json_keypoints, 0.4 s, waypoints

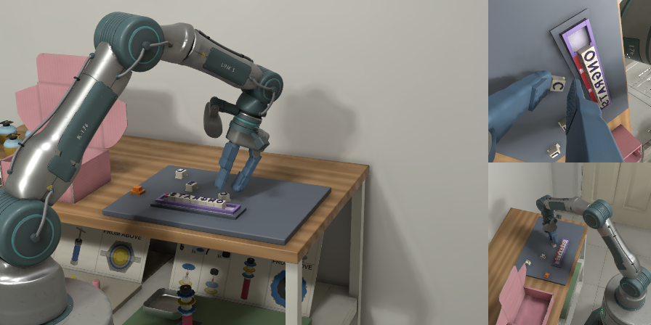R 472 -292 61, -22 34 -91, -49 77 40, 27. Base. Camera -1210 -671 739, 92 18 -34, 18 -98 -2
{"arm": {"points": [498.3, -332.6, 170.4, 484.1, -309.9, 51.0, 460.6, -273.4, 70.2]}, "base": [0.0, 0.0, 0.000]}

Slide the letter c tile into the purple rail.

{"arm": {"points": [496.2, -329.8, 153.0, 482.2, -306.8, 33.7, 459.3, -270.0, 52.9]}, "base": [0.2, 0.0, 0.000]}
